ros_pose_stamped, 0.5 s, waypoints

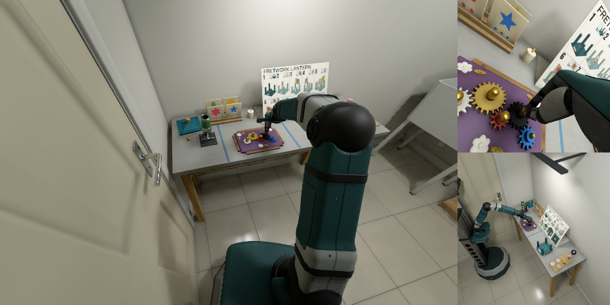R 686 70 58, 1 0 -100, 100 9 1, 0, tips 15 40 125, 17 51 125, 7 43 71. Base. Head 8 49. Camera 16 183 623, 65 9 -75, 13 -99 0
pose: {position: {x: 0.6860, y: 0.0700, z: 0.0576}, orientation: {x: 0.675, y: 0.738, z: 0.004, w: 0.004}}
gripper: {position: 0.0000}
thumb: {thumb_x: 0.0147, thumb_y: 0.0400, thumb_z: 0.1247}
index: {index_x: 0.0167, index_y: 0.0509, index_z: 0.1254}
middle: {middle_x: 0.0065, middle_y: 0.0435, middle_z: 0.0713}
base: {forward: 0.0000, left: 0.0000, turn_left: 0.000}
head: {pan: 0.133, tilt: 0.855}

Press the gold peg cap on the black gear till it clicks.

pose: {position: {x: 0.6848, y: 0.0699, z: 0.0465}, orientation: {x: 0.675, y: 0.738, z: 0.000, w: 0.003}}
thumb: {thumb_x: 0.0158, thumb_y: 0.0479, thumb_z: 0.1225}
index: {index_x: 0.0177, index_y: 0.0429, index_z: 0.1233}
middle: {middle_x: 0.0064, middle_y: 0.0435, middle_z: 0.0689}
